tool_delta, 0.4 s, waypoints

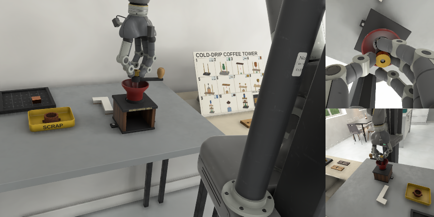R -63 291 885, 0 100 0, 65 0 76, 19, tips 0 -17 174, 30 4 172, 0 26 179, -30 2 172. Camera 491, 4 43 90, 100 -9 0

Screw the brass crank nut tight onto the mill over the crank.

R501504499501500593485t500526487i500500500m500471490r500500500
